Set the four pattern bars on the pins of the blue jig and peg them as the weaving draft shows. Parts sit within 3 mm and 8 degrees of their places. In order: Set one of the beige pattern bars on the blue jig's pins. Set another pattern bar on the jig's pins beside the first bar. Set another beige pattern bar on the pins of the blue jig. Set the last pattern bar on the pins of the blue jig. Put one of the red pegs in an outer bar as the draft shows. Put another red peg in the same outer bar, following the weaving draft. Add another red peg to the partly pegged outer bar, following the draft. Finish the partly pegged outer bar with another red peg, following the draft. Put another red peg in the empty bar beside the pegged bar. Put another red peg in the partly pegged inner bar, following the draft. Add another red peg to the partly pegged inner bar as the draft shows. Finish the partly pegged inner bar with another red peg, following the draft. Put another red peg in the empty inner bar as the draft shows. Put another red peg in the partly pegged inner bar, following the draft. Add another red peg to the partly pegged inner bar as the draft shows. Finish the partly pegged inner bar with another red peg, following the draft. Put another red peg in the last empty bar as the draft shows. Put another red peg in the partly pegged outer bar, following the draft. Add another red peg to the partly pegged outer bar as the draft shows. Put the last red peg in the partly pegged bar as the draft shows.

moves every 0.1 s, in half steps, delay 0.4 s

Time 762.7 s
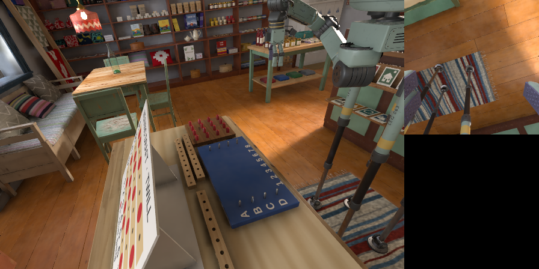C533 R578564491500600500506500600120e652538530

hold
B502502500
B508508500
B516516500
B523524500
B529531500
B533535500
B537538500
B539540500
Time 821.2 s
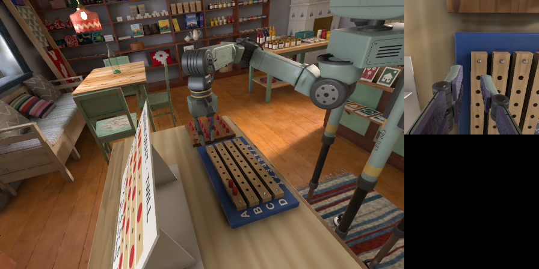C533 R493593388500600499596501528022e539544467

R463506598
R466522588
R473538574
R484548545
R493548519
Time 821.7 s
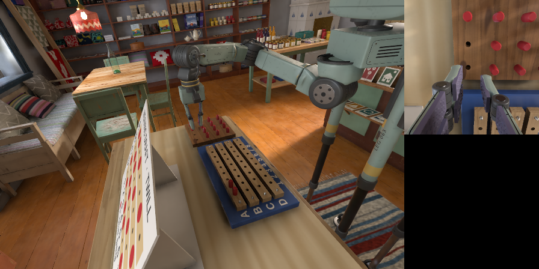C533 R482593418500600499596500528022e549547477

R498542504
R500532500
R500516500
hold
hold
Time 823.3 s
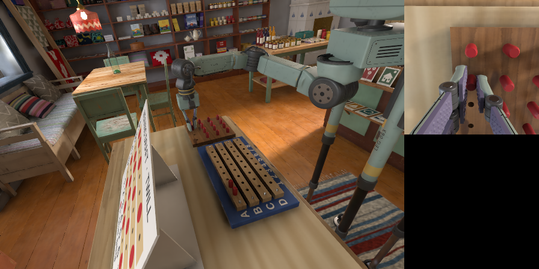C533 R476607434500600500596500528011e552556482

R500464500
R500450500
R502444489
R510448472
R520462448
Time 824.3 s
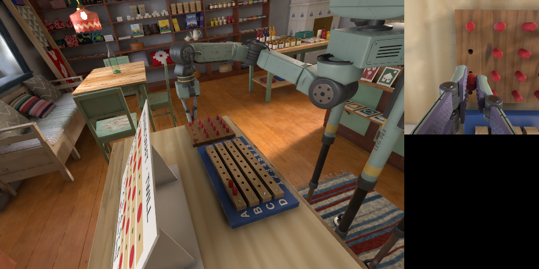C533 R478593428500600500596500528010e551548479

R537500402
R537500402
R537500405
R536500403
R536500403
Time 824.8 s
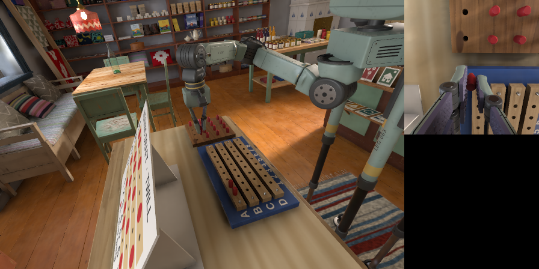C533 R489591400500600500596500528010e544544472

R536502403
R535506406
R532516415
R523522438
R514528467
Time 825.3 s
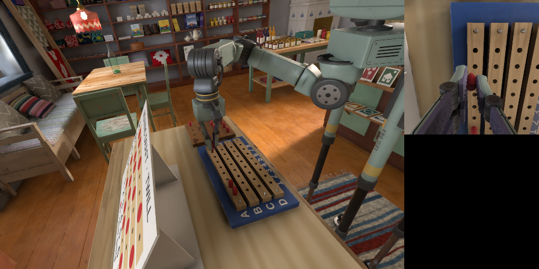C533 R499591374500600500596500528010e534540459

R505522489
R502510499
R500502500
hold
hold
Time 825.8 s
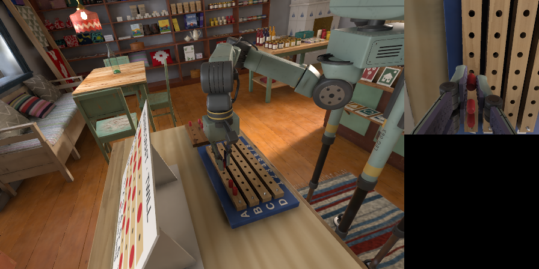C533 R505597358500600500596500528010e527539445

R498504501
R498508501
R500514500
R500520500
R500522500
R500524500
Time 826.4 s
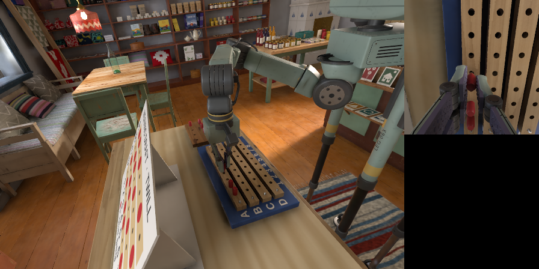C533 R505598358500600500596500528010e527540446

R500526500
R500528500
hold
hold
R500510500502502499510
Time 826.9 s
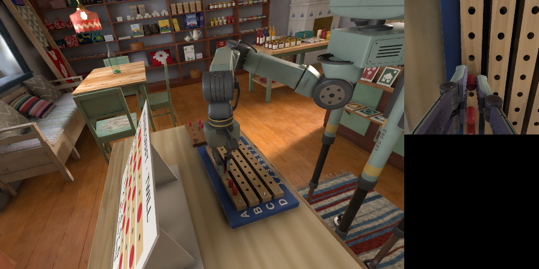C533 R505601358499600500596501528010e526542446

R500502500502502499512
R500494500
hold
hold
R500498500
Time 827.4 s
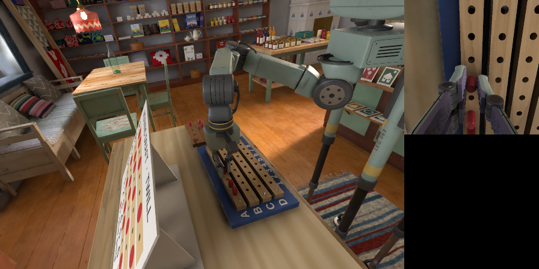C533 R505603358500600500596500527015e526542446

R500486500
R499472503
R494464516
R486464536
R476472565
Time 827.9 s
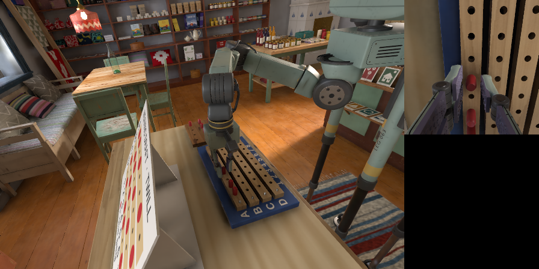C533 R505602358500600500596500527022e526542446

R469486586
R464496597
R464500600
R464500597
R463500598500500500500
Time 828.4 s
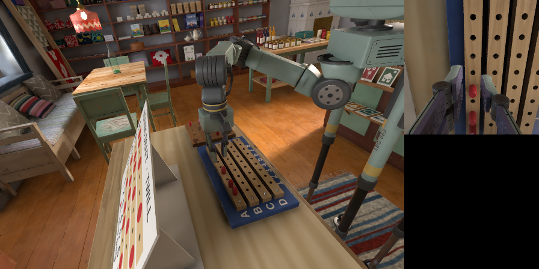C533 R502594365500600500596500527023e530539451

R462500601
R464500600
R464500600
R464500597
R464500597
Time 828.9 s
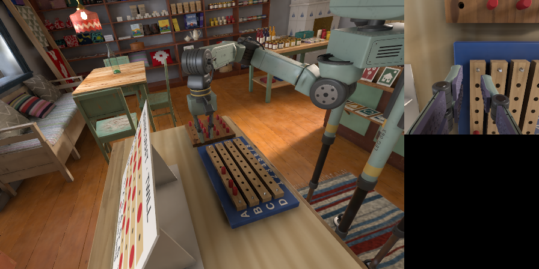C533 R491593394500600499596500527023e540543468

R463502598
R463504598
R464508597
R470522583
R475540570
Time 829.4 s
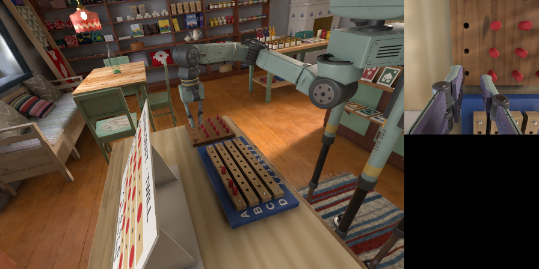C533 R482593420500600499596500527023e549547478

R483548543
R492548517
R498540501
R502530499
R500516500
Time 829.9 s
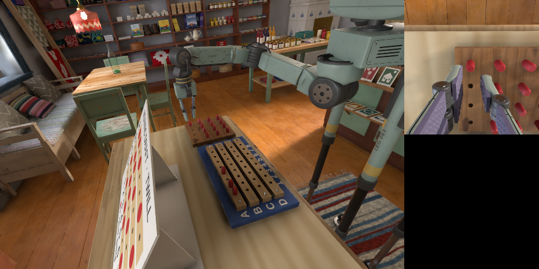C533 R474599443500600499596500527023e554552482

hold
hold
hold
R502500499500500500477
hold
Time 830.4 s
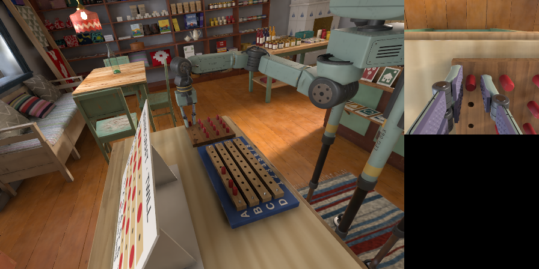C533 R473607444500600500596500527022e554556484

R500500500
hold
hold
hold
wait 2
R500492500
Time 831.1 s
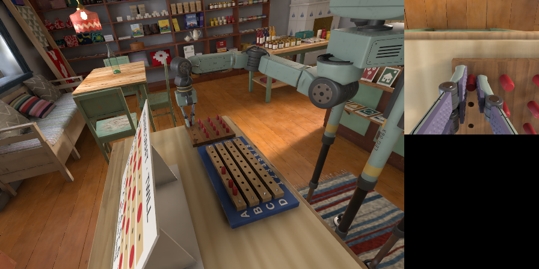C533 R473607444500600500596500527011e554556484

R500480500
R500464500
R500450500
R503444491
R511448473
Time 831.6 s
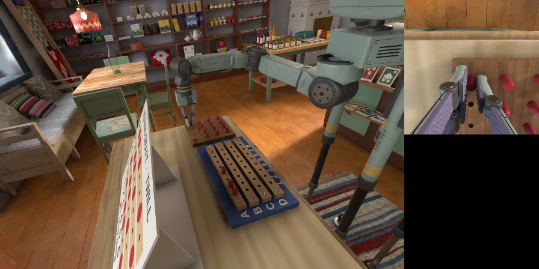C533 R473607444500600500596500527010e554556484

R520460448
R529476422
R537490405
R539498404
R539500404
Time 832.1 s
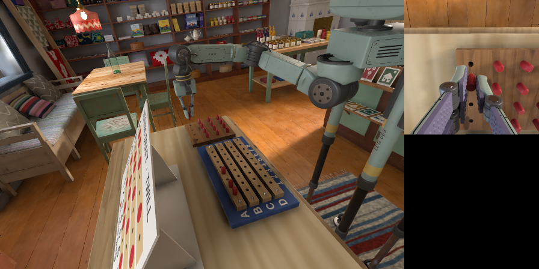C533 R474594441500600500596500527010e554549482

R539500404
R539500404
R539500401
R537500402
R537500405
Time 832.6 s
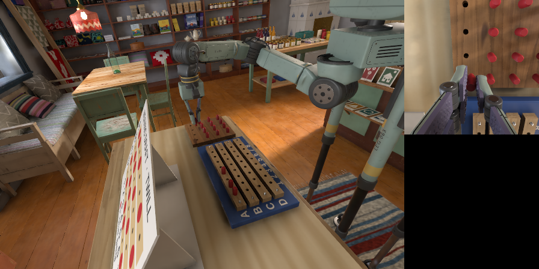C533 R483591420500600500596500527010e550545477

R536506408
R534516414
R527524436
R514528467
R503522491
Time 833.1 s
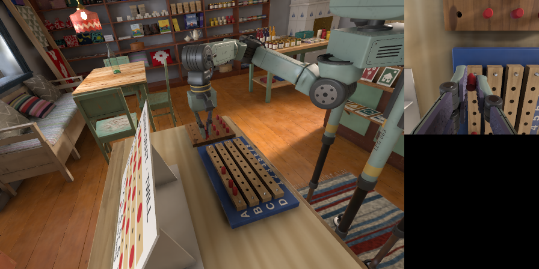C533 R494591392500600500596500527010e541542468

R499512498
hold
hold
hold
R500504500
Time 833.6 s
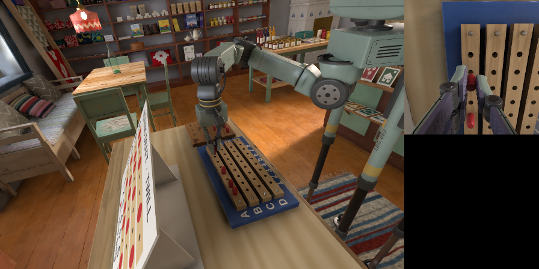C533 R499597378500600500596500527010e535542461

R500508500500498500500
R500514500
R501518502
R501522502
R500524500
R500526500
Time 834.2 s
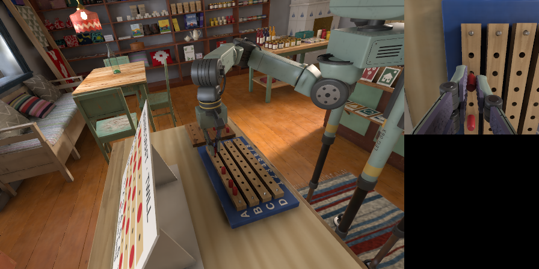C533 R499598378500600500596500528010e535543461

R500526500
R500522500
hold
hold
R500508500502500499510
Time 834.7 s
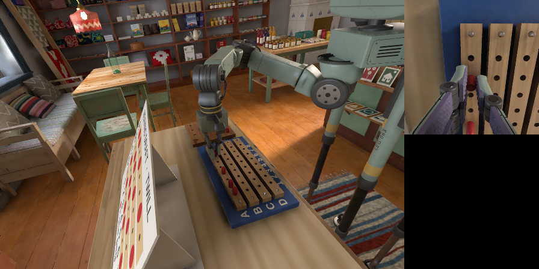C533 R499602378499600500596501528010e534544461

R500502500502500499512
R500496500
hold
hold
R500498500
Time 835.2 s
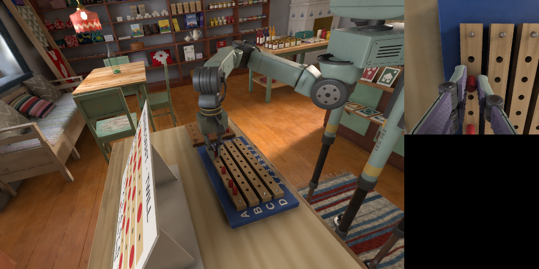C533 R499603378500600500596500528015e534545461

R500484500
R499470503
R496462522
R493462546
R487474574
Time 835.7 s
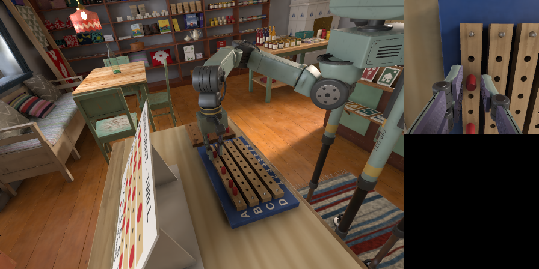C533 R499602378500600500596500528022e534544461

R483488596
R483498606
R482504609
R485520599
R487538584
